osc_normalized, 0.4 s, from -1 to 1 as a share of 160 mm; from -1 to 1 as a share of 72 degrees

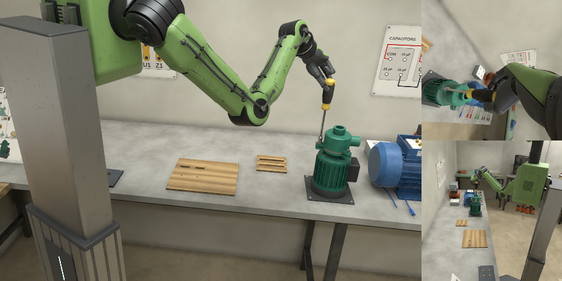R 609 -391 384, 4 -62 -78, 98 19 -10, 33, tips 15 23 124, 23 71 125, 6 71 125, -10 41 66. Base. Camera -530 -760 767, 72 52 -46, 60 -80 2

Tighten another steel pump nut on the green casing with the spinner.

[0.000, 0.000, 0.000, 0.004, 0.004, -0.009, 0.67, -0.001, 0.025, 0.000, 0.000, -0.024, 0.000, 0.000, -0.028, 0.000, 0.000, 0.000, 0.000, 0.000, 0.000, 0.000]
